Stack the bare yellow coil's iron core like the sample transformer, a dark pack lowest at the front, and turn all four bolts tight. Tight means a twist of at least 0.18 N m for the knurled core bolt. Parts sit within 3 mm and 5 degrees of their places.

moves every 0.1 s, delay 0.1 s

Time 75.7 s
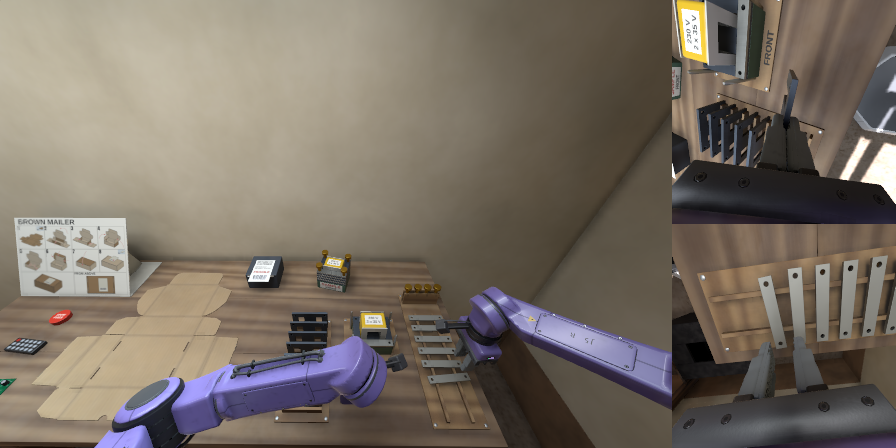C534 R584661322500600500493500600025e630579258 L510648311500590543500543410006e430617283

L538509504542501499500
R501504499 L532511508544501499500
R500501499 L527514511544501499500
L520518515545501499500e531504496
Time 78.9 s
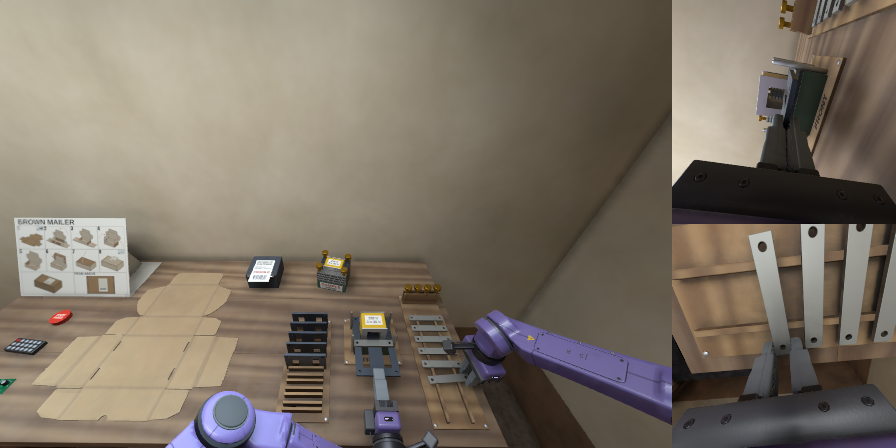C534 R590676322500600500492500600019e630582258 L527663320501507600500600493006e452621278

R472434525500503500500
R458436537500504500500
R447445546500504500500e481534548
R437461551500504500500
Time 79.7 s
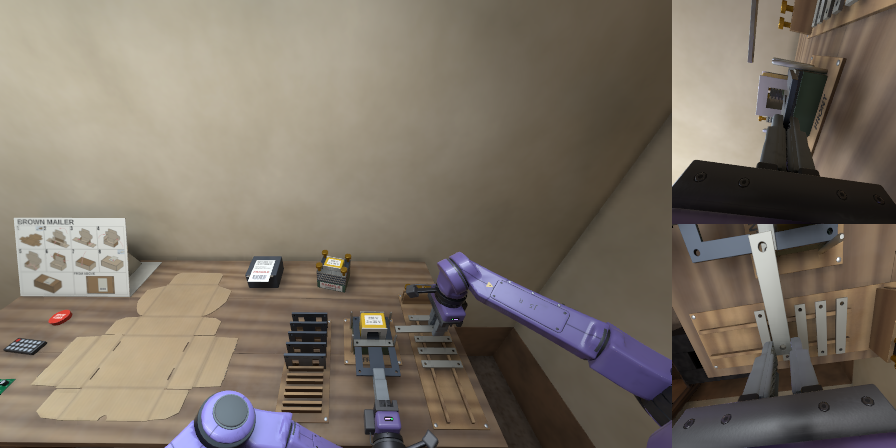C534 R565649342500600499498501600019e620593279 L527662320501507600500600493006e452621278

R436500544501502500500
R450501534e454510536
R465501524
R480501514
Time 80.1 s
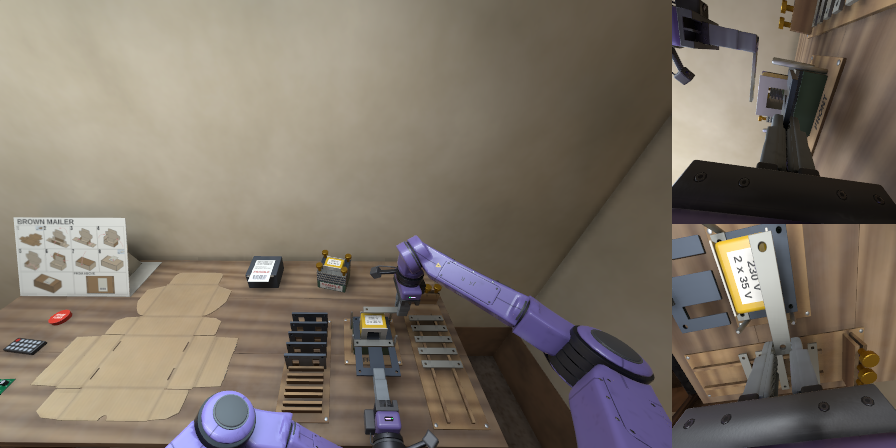C534 R544649357500600499500501600019e601599297 L527662320501507600500600493006e453621278

R490500507
hold
hold
hold
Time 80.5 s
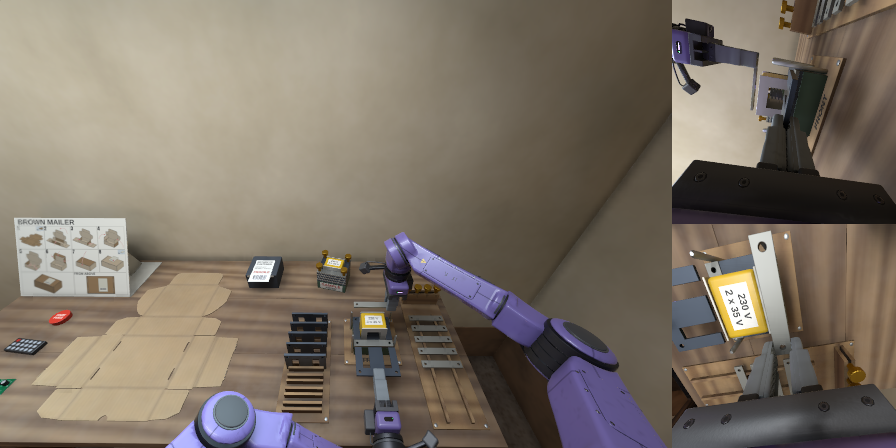C534 R540649360500600500500500600019e598600299 L527663320501507600500600493006e452621278

R500505500 L500502504502500500500
R501511499 L500504509504500500500
R501521499 L500505516
R500529498 L500503522504500500500
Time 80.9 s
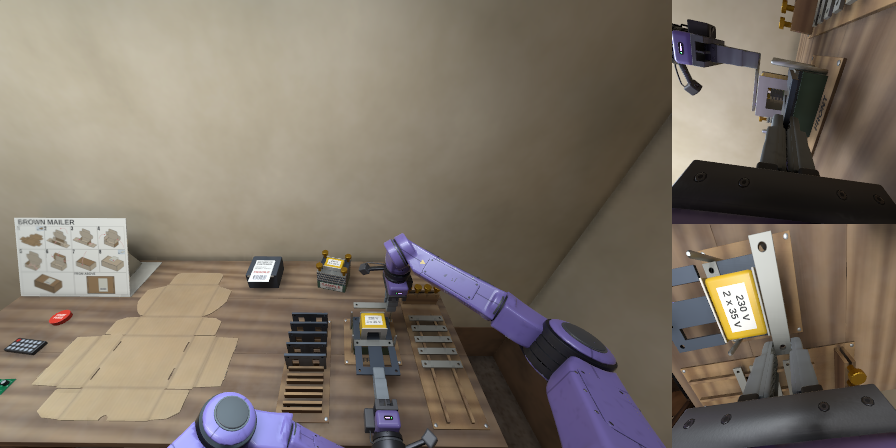C534 R541651360500600500500500600019e598600299 L527663321501505600500600495006e453622278

R500535498 L500502529
R499537497 L499501535
R500531498 L499501535
R500523499 L499501531501500500500
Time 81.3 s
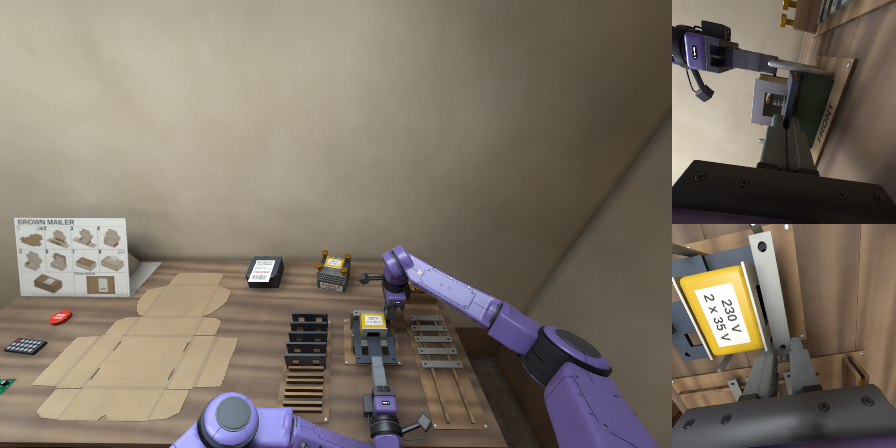C534 R541662360500600500500500600019e597605297 L527664331501502600500600498006e454621278

R500514499 L500501521
R499507499500500500510 L500500512501500500510
R499503499500500500508 L500500505
hold
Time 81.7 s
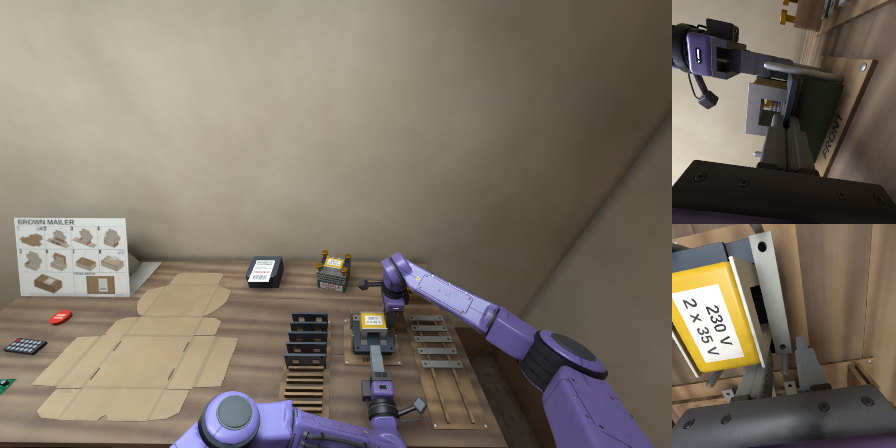C534 R541666360500600500500500600029e597606297 L527665336501502600500600498006e454621278

hold
hold
hold
hold
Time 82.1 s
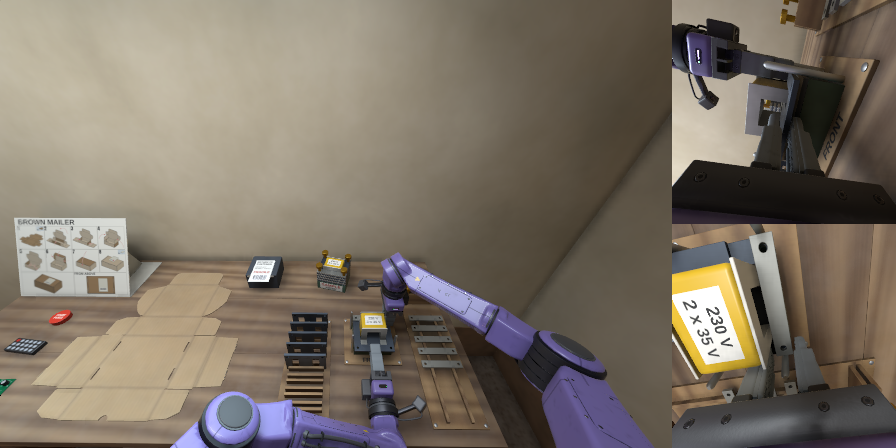C534 R540666360500600500500500600027e596606297 L527665337501501600500600499016e454621278

hold
R501498500 L500500499
R504491500 L499501492
R510484500e508495497 L499501485499500500500e497504499
R527481499e519491491 L499500482
R544482496e529490483 L499497484
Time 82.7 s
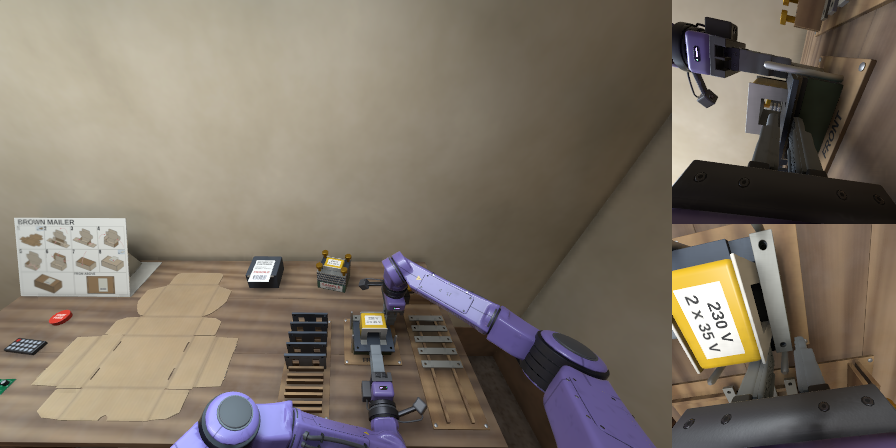C534 R542663359500600500500500600027e598605296 L527665334501502600500600498016e454622277

R557489486500501500500 L500494490
R560496474 L501491497
R557503462 L501493506
R552506453 L500495514
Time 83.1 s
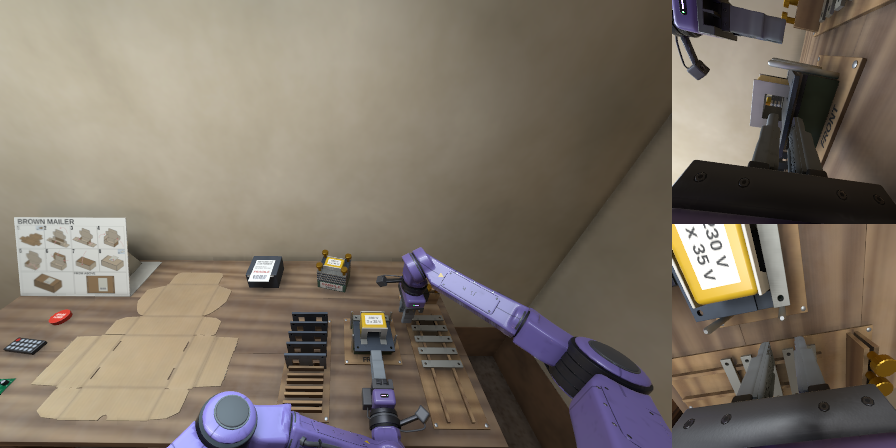C534 R557660355500600500501500600027e611601287 L527663332501502600500600498016e453621278

R549508448 L499498517
R547509446 L499499516
R543508450 L500500513
R537507456 L500500509
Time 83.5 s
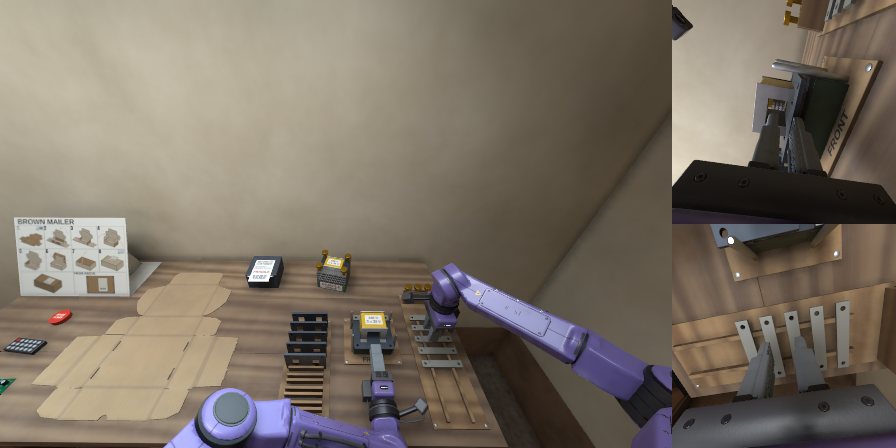C534 R571662343500600501501499600027e621596276 L527662336501502600500600498016e453620279

R527505467 L500500506
R519504477 L499500505
hold
R505501494
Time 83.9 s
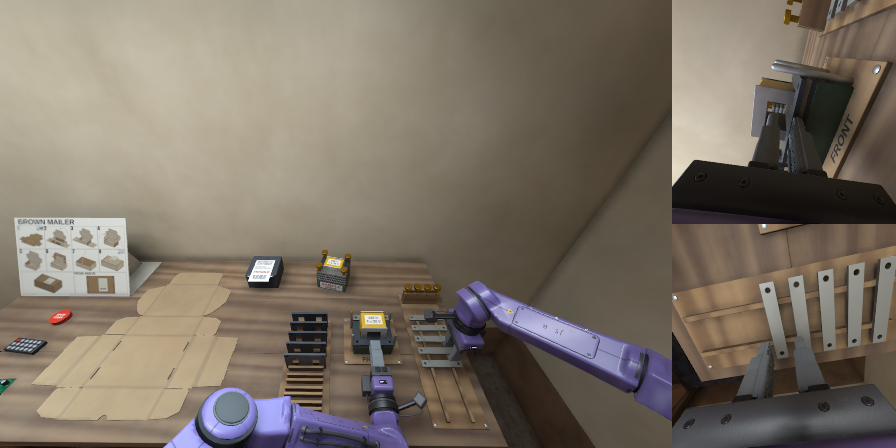C534 R581664331500600500501500600027e628587264 L527662338501502600500600498016e453620279

hold
hold
hold
R512517500
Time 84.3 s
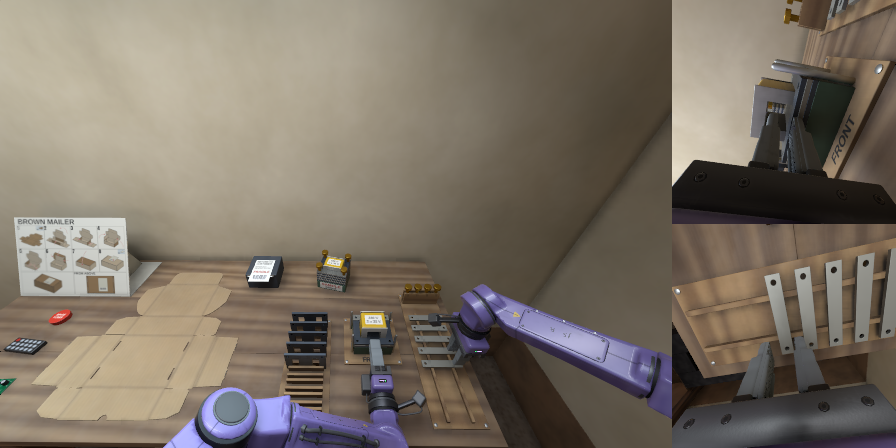C534 R582664330500600500501500600027e628586264 L527662338501502600500600498016e453620279

R522532500
R525539500
R520534499
R511521500
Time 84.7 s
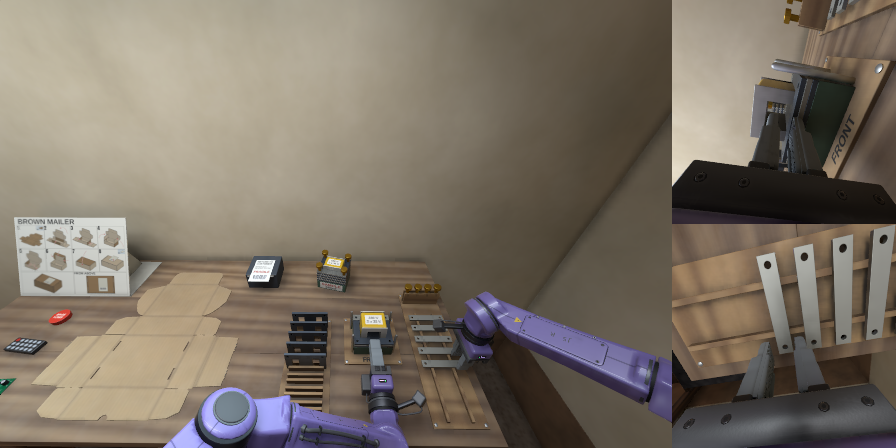C534 R588673330500600500501500600027e628587264 L527662338501502600500600498016e453620279

hold
hold
R501502500501499500473
hold
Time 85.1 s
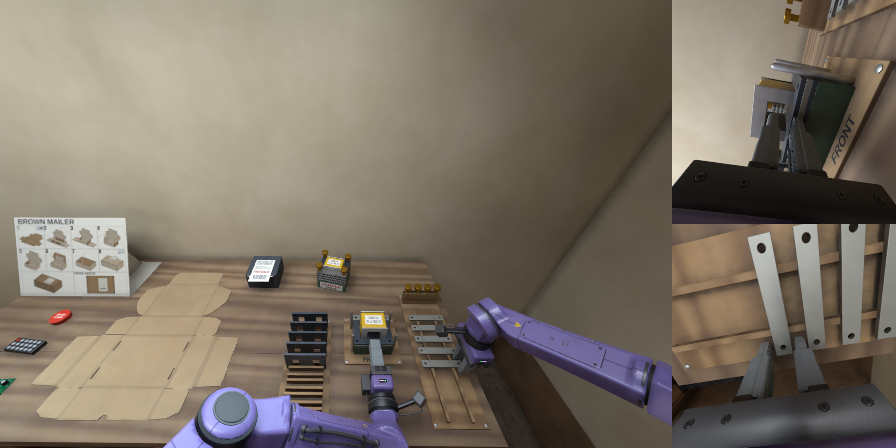C534 R589676330500600500501500600027e628588264 L527662338501502600500600498016e453620279

hold
R500500500500500500500
hold
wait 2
R499484500 L499497487495500500500
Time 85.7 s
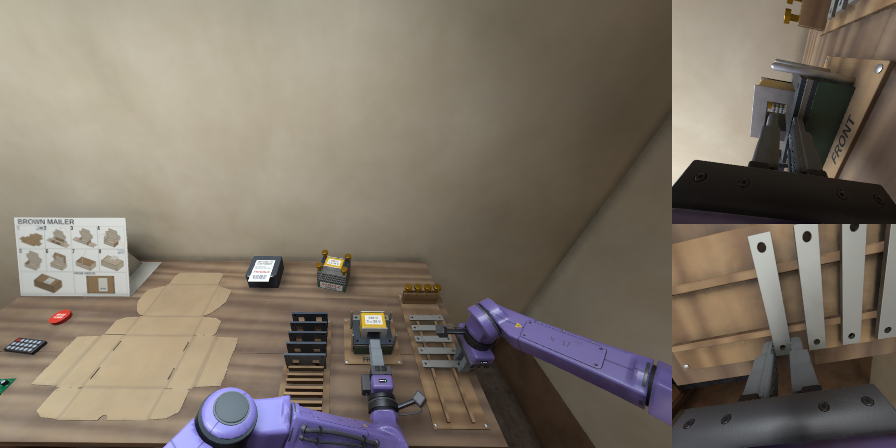C534 R589676330500600500500500600019e628587263 L527662338501502600500600498016e453620279

R497467501 L497493474488500500500
R489448503 L492488463478500500500
R478437505 L485483458469499500500e464488513
R463437508 L478480462462499500500e457487512
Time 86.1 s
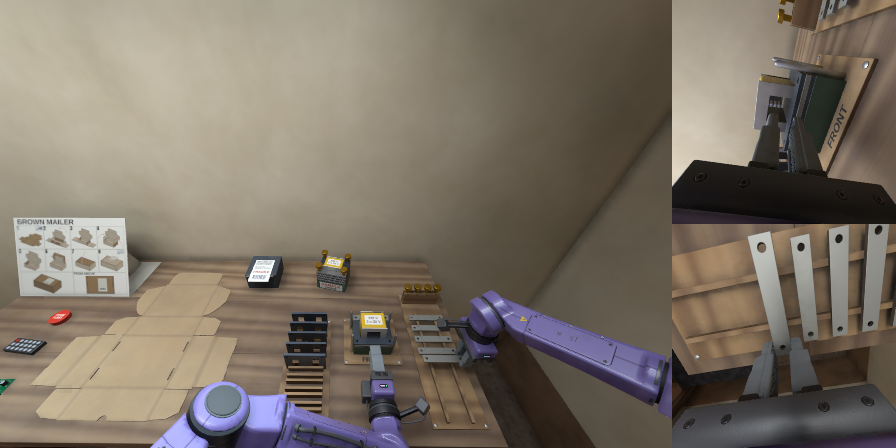C534 R588667330500600500500500600019e629585262 L526660331501515599500599485016e450619280

R451443511 L472479468459500500510e453488509
R439457513 L467481476458500500500e451490506
R431472515 L462484482458501500500e451492502
R425486515 L457487488457500500500e451494498
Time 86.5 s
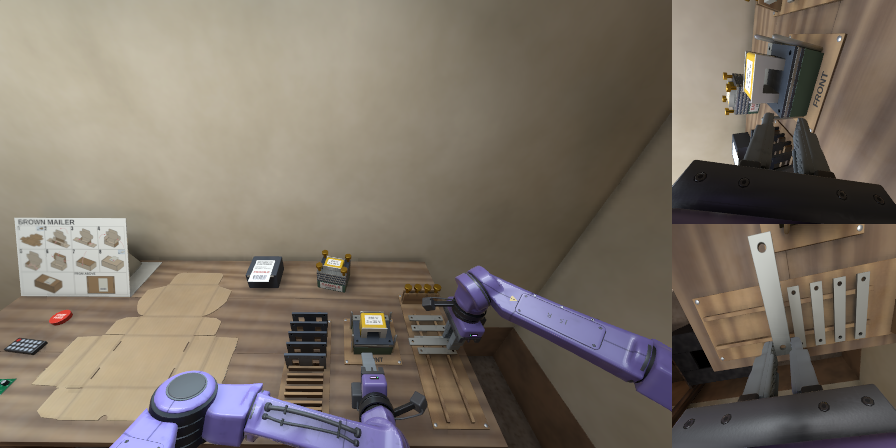C534 R571650334500600500500500600019e625588270 L516655322500558582500582442026e433615284

R423494515e462534552 L453490493457500500500e453495494
R427499513e460530548 L449492498457500500500e455496492
R435500511e461524542 L445495503458500500500e459495491
R450501509 L441498511459500500500e463493492
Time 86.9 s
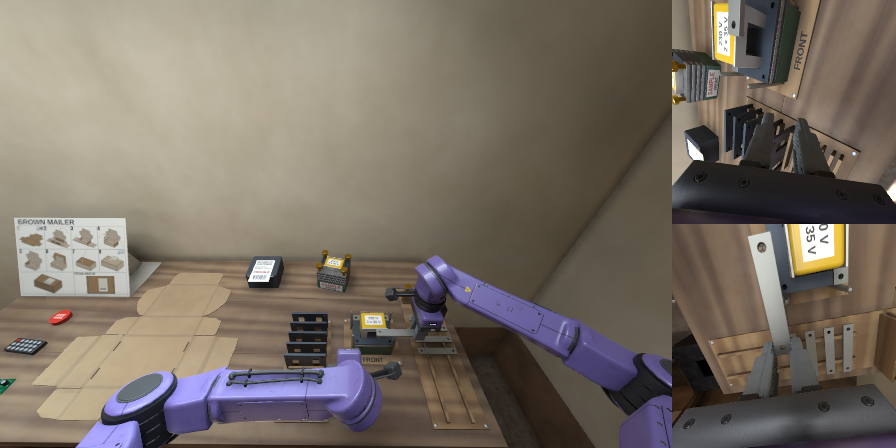C534 R550649338500600500500500600019e614598285 L502652320500587550500550413026e420613282

R464500506 L439501518460500500500e468491493
R479500503500500500500 L442503522464500500500
R489500502 L449503522470500499500
L462502517478500499500
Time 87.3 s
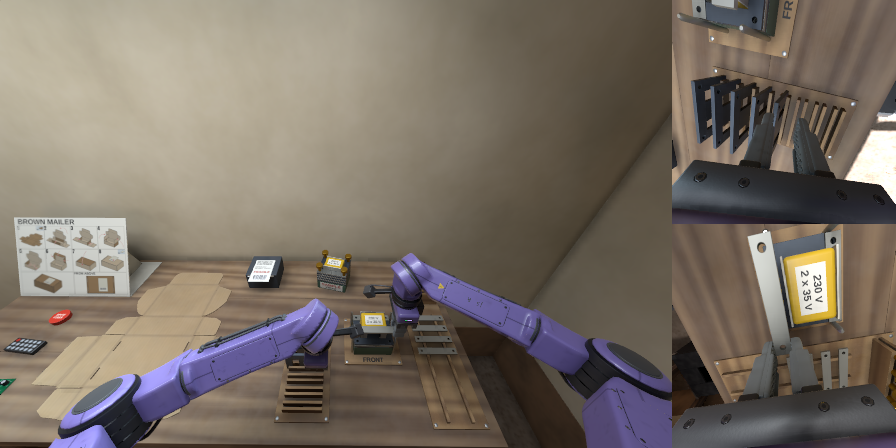C534 R541649340500600500501500600019e609600290 L487653325499598518500518402026e413612280

L473501512485500499500
L485501507491500500500
hold
L497500501
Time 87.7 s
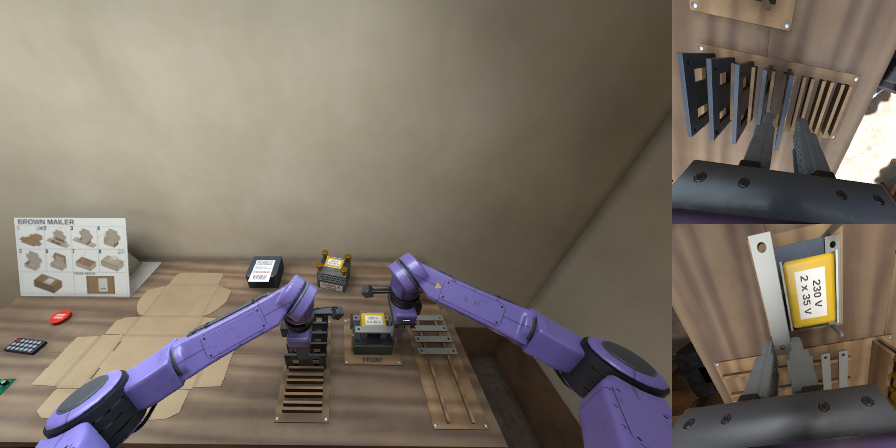C534 R540649340500600500501500600019e608600291 L478654329500600501499501400026e410608281

hold
hold
R500504499
R500510499501500501500
R500519500
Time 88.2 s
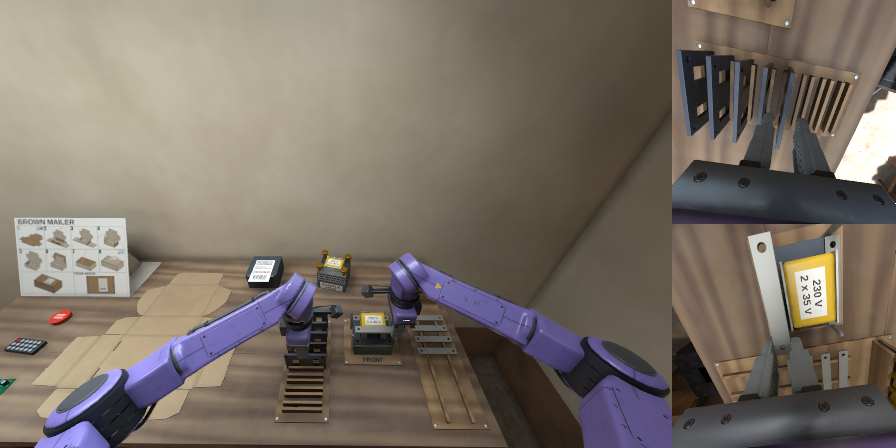C534 R540650340500600500501500600019e608601291 L478654329500600500500500400026e410608281

R500527500
R500532501
R500533501 L500502500
R500528502 L500513500
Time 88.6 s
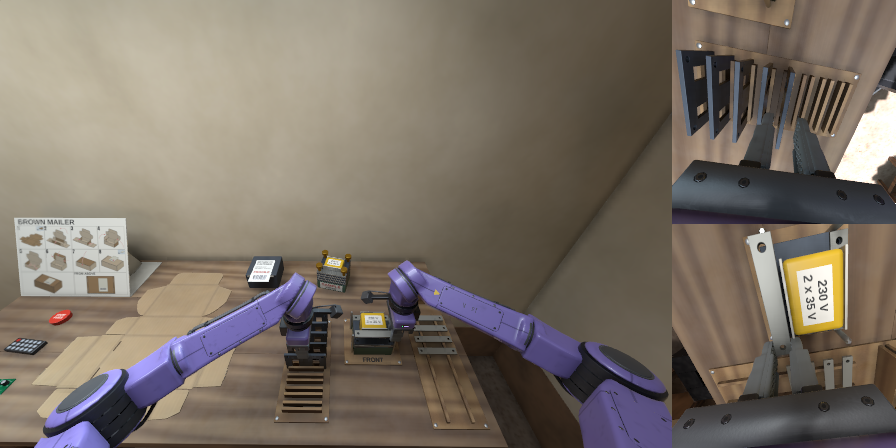C534 R540657340500600500501500600019e608604289 L478654329500600500500500400026e410608281

R500520501 L500524500
R500513501 L500529499
L500527499
L500518499
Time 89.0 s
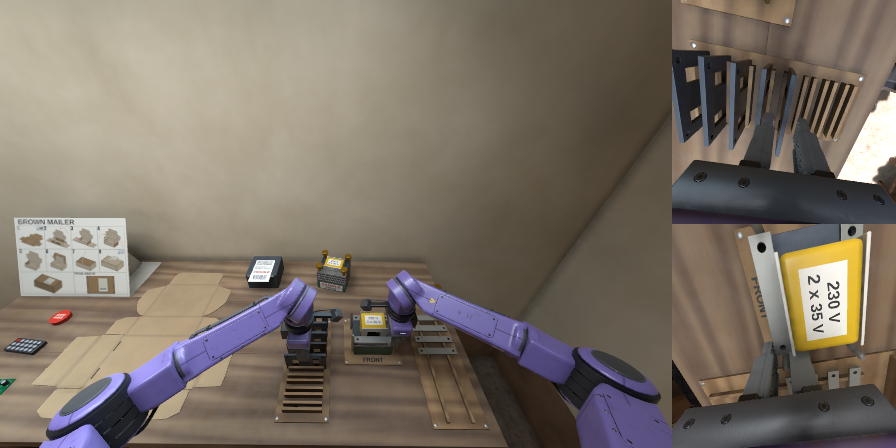C534 R540663340500600501501499600019e607605289 L478659329500600500500500400026e410610280

hold
L500504500
R500501500500499500510 L500502500500500500474
R500501500500499500508
